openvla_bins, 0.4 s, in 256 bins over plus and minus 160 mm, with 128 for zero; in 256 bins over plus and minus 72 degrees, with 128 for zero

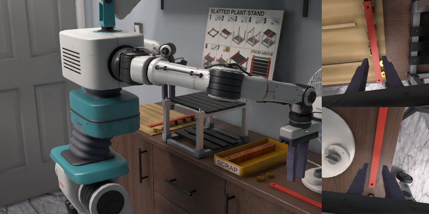R 419 213 1322, 1 96 28, -81 17 -56, 36. L 35 -4 1960, 2 96 27, 62 20 -76, 35. Base. Camera 642, -2 -96 -27

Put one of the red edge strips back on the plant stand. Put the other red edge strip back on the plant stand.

127 139 132 128 128 128 71 127 142 131 128 128 128 69 128 128 128
